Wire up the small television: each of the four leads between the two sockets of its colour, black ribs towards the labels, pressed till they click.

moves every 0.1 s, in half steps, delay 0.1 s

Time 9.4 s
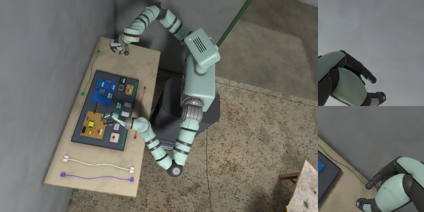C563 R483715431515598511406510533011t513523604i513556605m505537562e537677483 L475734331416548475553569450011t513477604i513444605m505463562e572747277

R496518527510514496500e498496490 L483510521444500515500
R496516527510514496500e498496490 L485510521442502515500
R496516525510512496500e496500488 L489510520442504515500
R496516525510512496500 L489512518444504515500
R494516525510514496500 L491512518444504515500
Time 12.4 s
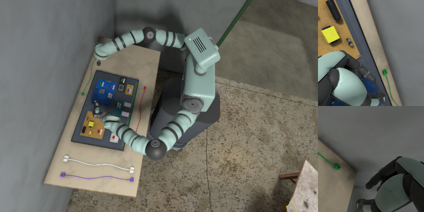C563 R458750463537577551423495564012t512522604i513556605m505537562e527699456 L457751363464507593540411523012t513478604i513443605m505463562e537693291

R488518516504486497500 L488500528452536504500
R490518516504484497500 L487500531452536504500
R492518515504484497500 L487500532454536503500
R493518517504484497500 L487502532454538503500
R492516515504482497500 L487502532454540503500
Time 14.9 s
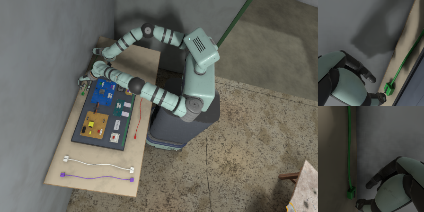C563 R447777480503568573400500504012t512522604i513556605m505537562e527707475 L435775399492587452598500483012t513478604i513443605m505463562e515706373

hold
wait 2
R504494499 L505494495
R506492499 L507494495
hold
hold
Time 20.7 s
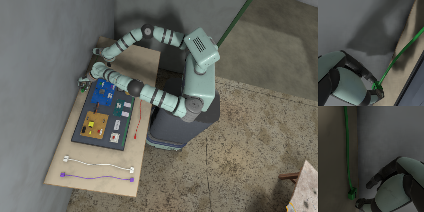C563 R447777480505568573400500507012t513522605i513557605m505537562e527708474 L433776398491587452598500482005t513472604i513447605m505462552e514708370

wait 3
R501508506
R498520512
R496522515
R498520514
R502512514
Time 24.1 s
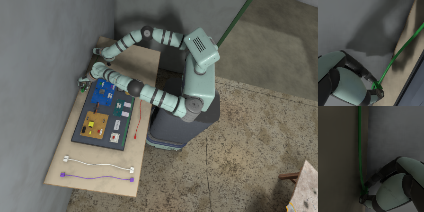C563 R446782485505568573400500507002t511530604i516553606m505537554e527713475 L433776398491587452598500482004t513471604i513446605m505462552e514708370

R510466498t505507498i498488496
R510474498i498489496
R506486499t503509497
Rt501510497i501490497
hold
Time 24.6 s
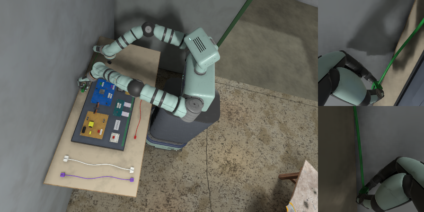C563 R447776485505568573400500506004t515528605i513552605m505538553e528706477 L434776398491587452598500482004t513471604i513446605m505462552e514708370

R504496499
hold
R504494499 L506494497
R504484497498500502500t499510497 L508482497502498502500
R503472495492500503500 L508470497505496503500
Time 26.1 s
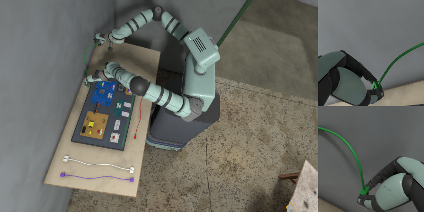C563 R447752476470595508413469538004t513529604i513552605m505538553e540696502 L445759399464593495585535541004t513471603i513447605m505462552e516684359

R512470522460526529500t500512496i502487496 L534500521539464530500t501487495i502515495
R515484528464524526500t500510497i501489497 L532500521541464530500t501493498i501508498
R516502524471522521500t500509497i501490496e518514523 L532502523541464530500t501492497i502509497
R515514516474518516500t501509497e504486501 L532502525539464530500
R510522511478516512500e493458479 L530504525539464530500t501489496i501511496
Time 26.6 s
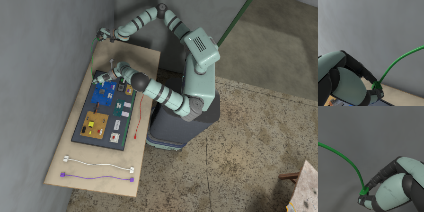C563 R449748482448584487433469567004t512528604i513552605m505538553e547698512 L453759406438577512554531578004t512471603i513447605m505462552e517686366

R509524509479514509500t501510497e484448464 L530510525539464530500t501491497i501509498
R509524507477512508500t502511497i502489497e481448456 L530520525539466528500t501489496i501510497
R507524507477512506500t501514496i502487496e478458449 L528530524537468528500t501487495i502513496
R506518499476512504500t502516495i503485495e485482472 L523540517530472524500t502489497i502511497
R506512489474512500500t502518494i503483494e494514503 L513544508523480519500t501492498i501509498
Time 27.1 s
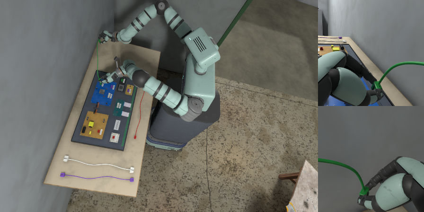C563 R451756484439576476444480580004t512528604i513552605m505538553e545685503 L460765413416552511519509598004t512471603i513447605m505462552e519697378

R506506487482508499500t502515495i502485495 L509534503514490512500t501493498i501508498
R505502491t501509497i500490497 L504524499505496503500
R503496493 L502508498
R503498495500500500500 L504500497502500500500
hold
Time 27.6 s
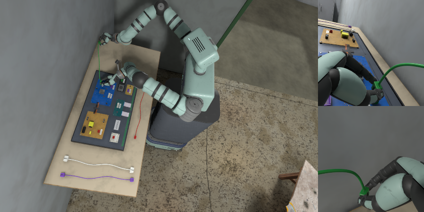C563 R451757482438573471448489585004t512528604i513552605m505538553e544686504 L461772414412546509511501599004t512471604i513447605m505462552e519706382

hold
hold
hold
L499496496
hold
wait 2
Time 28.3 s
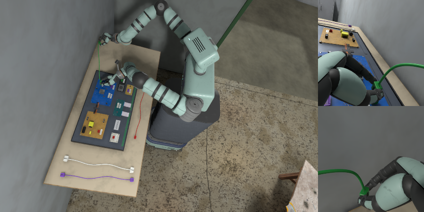C563 R451758482438573471448489585004t512528604i513552605m505538553e544687504 L460772414412546510511500599004t512471604i513447605m505462552e519706382

L500500500498496502500
L500504502499494504500
L502504502500496502500
L502504500
L502504498
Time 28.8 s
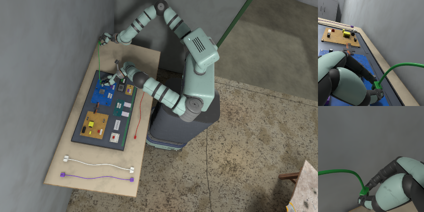C563 R451758482438573471448489585004t512528604i513552605m505538553e544687504 L460773414411545506508501600004t512471603i513447605m505462552e520709384

L502504498
L502504498t501490497i502510497
R502496498 Lt500488496i502513496
L500500498500500500500t500486495i502514495
Lt500484494i502516494
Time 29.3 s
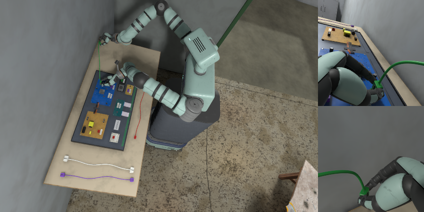C563 R452757482438573471448489585004t512528604i513552605m505538553e544687504 L460774414411544506508501600004t514471604i513447605m505462552e520710384

Lt501482493i503518493
Lt501481492i503519492
hold
L502498498
L502494498
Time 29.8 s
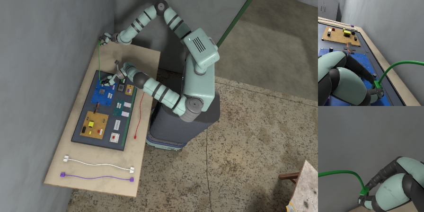C563 R452757482438573471448489585004t512528604i513552605m505538553e544687504 L460774414411544506508501600003t513470603i513447605m505462552e520710384

L502492498493502497500
L502494498489502496500t501486495i503515495
L502498498493502497500t500492497i502509497
L502502498t499493498i501508498
L501506496
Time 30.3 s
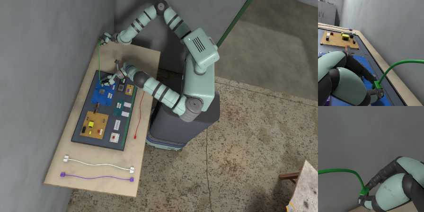C563 R452757482438573471448489585004t512528604i513552605m505538553e544686504 L460774414412547505509506599004t513471603i513447605m505462552e521709385

L502506498t500491497i501509497
L500504498t500488496i502512496
Lt500486495i502514495
Lt500484494i503516494
Lt500482493i503518493
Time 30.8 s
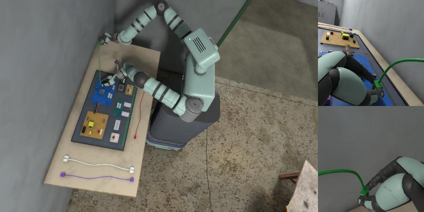C563 R452757482438573471448489585004t512528604i513552605m505538553e544687504 L460774414412546505509506599004t514471603i513447605m505462552e521710385

L500502498501500494500t500484494i503517494
L500500498499500480500t499486495i501514495
L499498496497500468500t499487496i501513496
L497498496496500464500t499488496i501512496
L498498498496502464500
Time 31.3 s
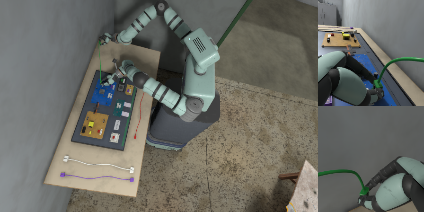C563 R452757482438573471448489585004t512528604i513552605m505538553e544687504 L460774414420560504510506599004t514471604i513447605m505462552e520708383

L498498498496502462500t499489496i501511496
L497500496496500462500i501511497
L500500498496500462500
L500500498496502462500t498490497
L500500498496502462500
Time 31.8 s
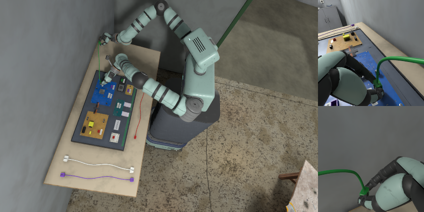C563 R451757482438573471448489585004t512528604i513552605m505538553e544687504 L460774414446584501513507599004t514471603i514447605m505462552e519706381

L500500498497500466500
L502502498499500480500
hold
hold
L504504497t498488495i501513495m500500501
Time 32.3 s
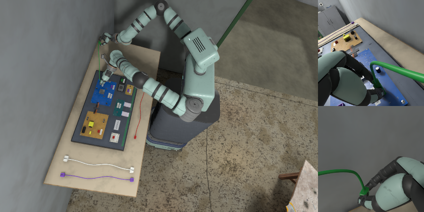C563 R451757482438573471448489585004t512528604i513552605m505538553e544687504 L460774414462593500514506599004t514471604i514447605m505462552e519707382

L504506497t500480491i503521491
Lt500478490i503523490
L504506497t500478490
hold
hold
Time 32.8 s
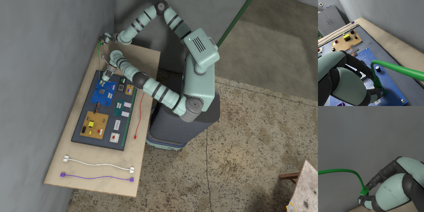C563 R452757482438573471448489585004t512528604i513552605m505538553e544687504 L460775414462593500514506599003t513470603i518447605m505462553e519707382

L504510497505486503500
L506514497509474505500
L506514497507480503500t502479491
hold
hold
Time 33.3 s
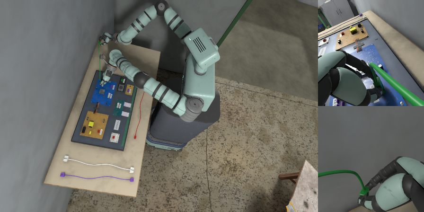C563 R452757482438573471448489585004t512528604i513552605m505538553e544687504 L460775415459591498501502600002t513469603i519447605m505462553e521710384

Li498524489
L502510498502498498500
L502512498504486497500t503479491
L502512498506476497500t503478490e528556534
L504508499506482499500t504478490
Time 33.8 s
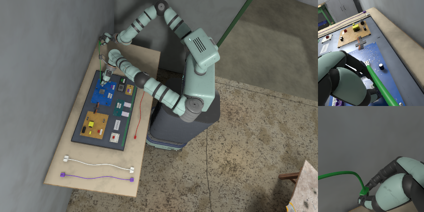C563 R452757482438573471448489585004t512528604i513552605m505538553e544687504 L460776415459591497494501600002t514469603i516447605m505462553e522712386

Li501525489
hold
L506508497500500498500
hold
hold
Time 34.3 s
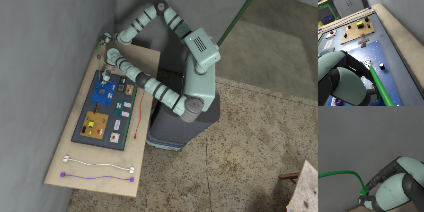C563 R452757482438573471448489585004t512528604i513552605m505538553e544686504 L459776415460591496489499599002t513469603i515447605m505462553e524716389

L504502497
L502498498t504483493i502519492
L502498498t502494498i500507498
L504498497t501501500i499500500
L508494497t501502500i499499500
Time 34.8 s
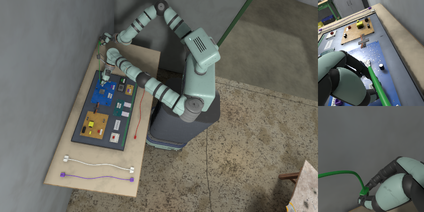C563 R452757481438573471448489585004t512528604i513552605m505538553e544686504 L459775415460592496489500599003t512469603i516446605m505462553e525717390

L514488496t501503500i500499500
L527476490498502500500t501503500i501499499e475466468
L539464480492506499500t500507501i500497500m500500501
L542450457480518501500t500507501i499497500m500501504
R505498495500502500500 L538442435472528500500t500506501i498498500m500502506
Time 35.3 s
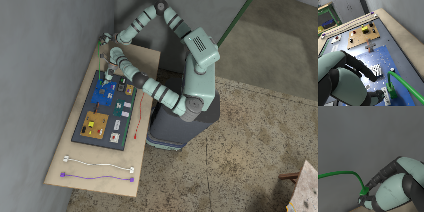C563 R451757482438573471448489585004t512528604i513552605m505538553e544686504 L465770412460591493493504600011t513475603i515442605m505462554e520708382

R512500484502510498500 L529434416474524500500t500504501m500501506
R520502471501520496500 L521430405484516501500m500500505
R525504464503532493500 L516428400497508505500
R526502461503540491500 L514436398509502505500t500501500m500500502
R528500461501548492500t502513496i502488496 L513462403523506504500
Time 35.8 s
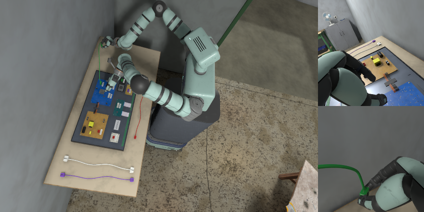C563 R456759476436575483464490593004t512528604i513552605m505538553e541684497 L471752389454588489510517598016t512480604i513440605m505464561e516683361

R532498462497554494500t502515495i503486495 L510492413533516505500e504498349
R542498461492556499500t502517494i503484494 L511520442526532500500e505524369
R552496459486556504500t502519493i503482493 L511534466512546496500e508528412
R570496456479554509500t503521491i503480492 L509526478501548494500
R589498449474548516500t503522491i503479492 L509512478494544491500
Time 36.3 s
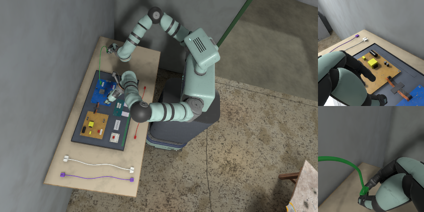C563 R467759466435576510513499599004t512529604i514552605m505538553e534682480 L474754373457588519537498593016t512481604i513440605m505464562e518681326

R596500440473534521500i500479491 L508498472492538491500
R592508429473520523500t507519492 L507494468493534493500
R571518414479504520500 L505492471495520495500
R549524403490492514500t510520492 L504492477
R528528398511484502500 L502494489
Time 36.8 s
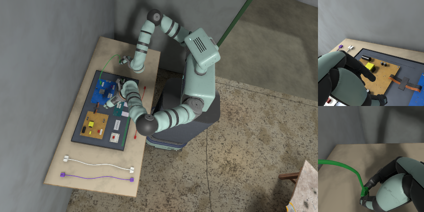C563 R489761446424565507530524593003t510529604i514552605m505538553e533682474 L476754365469592525562499579016t512481604i513440605m505464562e525681312

R515530404527478490500t506515495i501486495 L502496498500500500500
R514528425532482487500t503510497i500492498
R518528450528488487500t501511497
R516524473517494491500t499511497i501491497
R511518490506496497500t499510497
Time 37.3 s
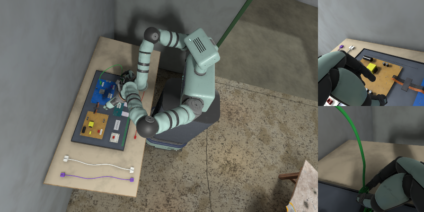C563 R493770426429569512517499599004t516529604i513553606m505538553e530689447 L476754364469592525562499578016t512481604i513440605m505464562e526681310

R506510499
hold
hold
hold
hold
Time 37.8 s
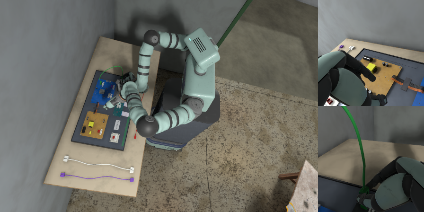C563 R494772425429569512515498599004t515529605i513553606m505538553e530691444 L476754365469592525562499578016t512481604i513440605m505464562e526681310

Rt499509497i502489497
R501498506 L503496506
hold
hold
L502496502
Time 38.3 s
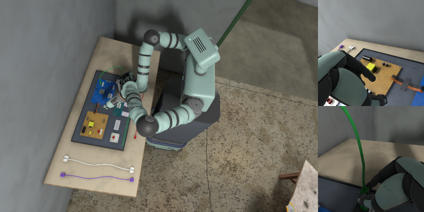C563 R494772425429569512515498599004t514528604i513553606m505538553e530691444 L476754365469592525562499579016t512481604i513440605m505464562e525681310

Rt498510497
R502498502502500500500
R502498500507496491500
R504498499510492484500
R504502499
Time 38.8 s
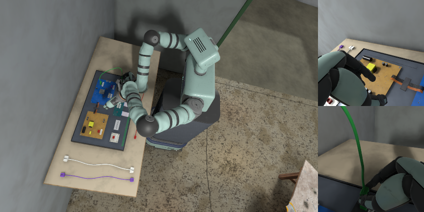C563 R494772425432572513513494599004t512529604i513553606m505538553e531691443 L476754365469592525562499579016t512481604i513440605m505464562e525681310

R502504500502498498500t502510497
R502506502
R502506502
hold
R502500502t501512496i502488496
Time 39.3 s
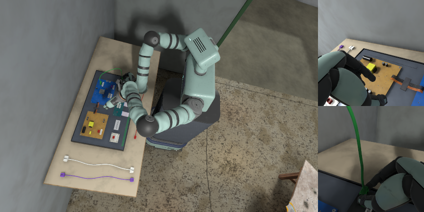C563 R494774425433573514511492599004t513528604i513553606m505538553e531692443 L476754365469592525562499579016t512481604i513440605m505464562e525681310

Rt501514495i502485495
Rt501516494i502483494
Rt502518493i502482493
R500498502498500490500
R500498502496500474500t501517494i502483494
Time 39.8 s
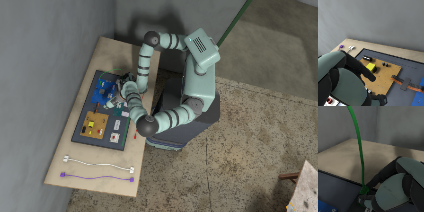C563 R494774425434574514511492599003t513529604i513552605m505538553e531692443 L476754365469592525562499579016t512481604i513440605m505464562e525681311

R498498502497498466500t501515494i503484494e493502532
R498498502496498464500t501514495i503485495
R498498502496500464500i503486495
R498498502496498464500t500513495i501487495
R498498502496498464500t501513496
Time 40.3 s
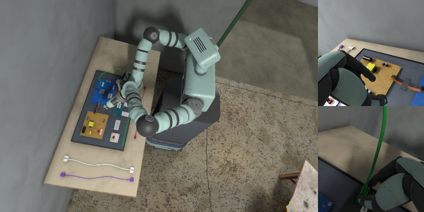C563 R494774425460591511508492599004t513528604i514552605m505538553e530691449 L476754365469592525562499578016t512481604i513440605m505464562e525681311

R498500502496500462500i501487496
R500500502498500472500t500513496
R504498501498498488500i502488496
Rt498512496
hold
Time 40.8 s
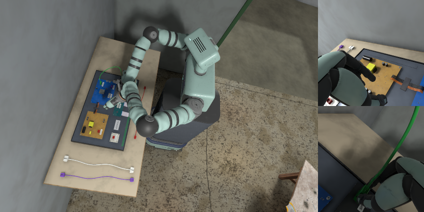C563 R494774425481598509505492600004t515529604i513552605m505538553e529691450 L476754365469592525562499579016t512481604i513440605m505464562e525681311

hold
hold
R504504501498502500500
R505510503t499518493i503482493
R505512503498502500500t499521491i504479491
R503514504496504501500
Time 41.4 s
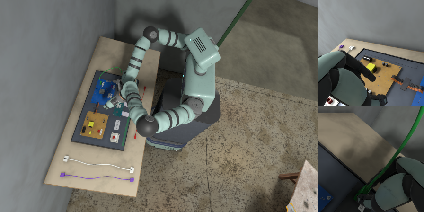C563 R494775425481598508506493600004t515528604i514552605m505538553e529691451 L476754365469592525562499579016t512481604i513440605m505464562e525680310

hold
R503510504
R505508503500500498500
hold
hold
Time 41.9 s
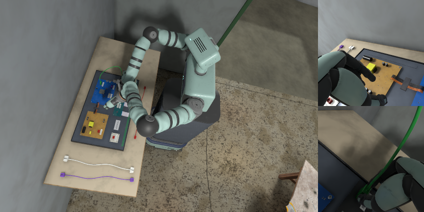C563 R494776425480598507508495600003t515529604i513552605m505538553e529692451 L476754365469592525562499578016t512481604i513440605m505464562e525681311

hold
hold
Rt498521492
hold
hold
hold
hold
hold
hold
hold
hold
Rt497521491i504479491
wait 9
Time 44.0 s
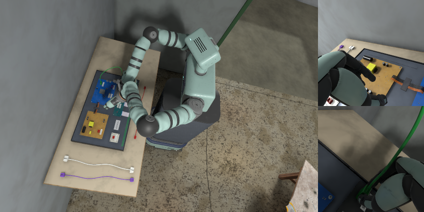C563 R494776425481598507508495600003t513529604i513552605m505538553e529692451 L476754365469592525562499579016t512481604i513440605m505464562e525681311

hold
hold
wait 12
Rt497521492i504478491
hold
hold
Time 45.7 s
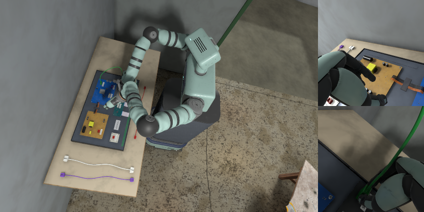C563 R494776425481598507508495600003t513529604i513552605m505538553e529692451 L476754365469592525562499579016t512481604i513440605m505464562e525681311

hold
hold
hold
hold
hold
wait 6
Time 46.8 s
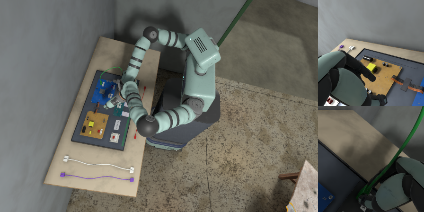C563 R494776425481598507508495600003t512529604i513552605m505538553e529692451 L476754365469592525562499579016t512481604i513440605m505464562e525681311

hold
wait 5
R500502502
R500498502t498516494i503483494
R500498502t500505498i501494498
R502496502t501499500i500500499
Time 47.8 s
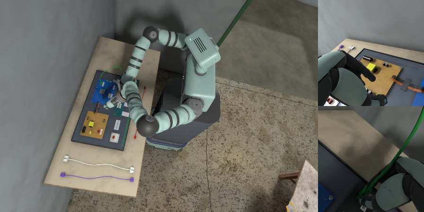C563 R494775425481598507508495600003t512529604i513553605m505538553e529692451 L476754365469592525562499579016t512481604i513440605m505464562e525681311

R510488500498500498500t501499500i500501500
R520476497491500497500t500498500i500501500
R530452495475500494500t500498500i500501500
R536432496460500488500t500493500i500504500m500500501
R531426501451500484500t500493500m500499505
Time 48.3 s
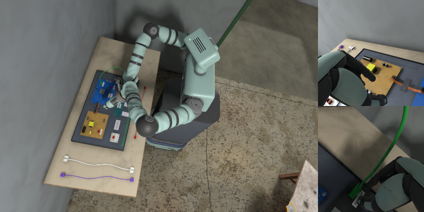C563 R497770424484599497508504600007t513527604i513555605m505538553e530687457 L476754365469592525562499578016t512481604i513440605m505464562e525680310

R521428503445500483500m500498506
R515432504443500483500m500499506
R511434504442500481500m500500505
R509432505442500481500
R507432505443500483500i499500500
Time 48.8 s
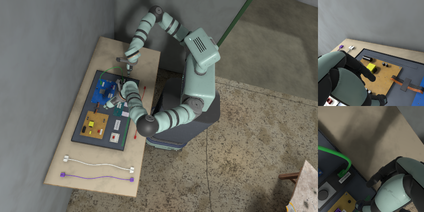C563 R503751422498586450512550586015t512520604i513559606m505536560e536684487 L476754365469592525562499578016t512481604i513440605m505464562e525681310

R507428505445500483500m500500501
R505426503447500484500m500500501
R505430503457498487500
R502436502468498491500
R502452500483500495500
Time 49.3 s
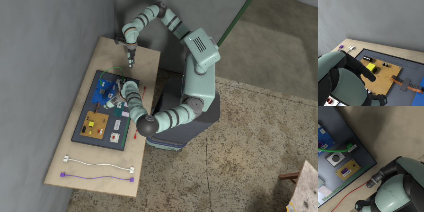C563 R505730422509552415522582553016t512520604i512560606m505536562e543689504 L476754365469592525562499578016t512481604i513440605m505464562e525681310

R504470499493500497500
R504484499
R502494500
hold
R502498500
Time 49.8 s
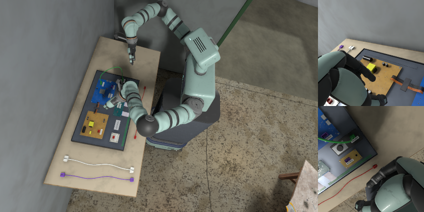C563 R505723422510545411524586546016t512520604i512560606m505536562e544689505 L476754365469592525562499579016t512481604i513440605m505464562e525681310

hold
hold
R504498497
hold
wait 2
B499502500
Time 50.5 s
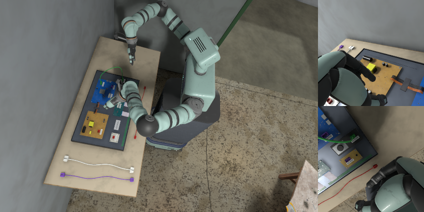C563 R505723422510545411524586546016t512520604i512560606m505536562e544689505 L476754365469592525562499579016t512481604i513440605m505464562e525681310

B497510500
B494521500
B491531500
B487540501
B484549501
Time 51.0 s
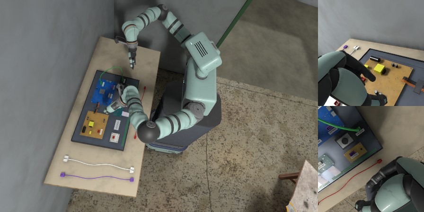C563 R507723411510544411524586545016t512520604i512560606m505536562e545689496 L477754355469592525562500579016t512481604i513440605m505464562e527681302

B483555501
B482559501
B481561501
B481562500
B481561500
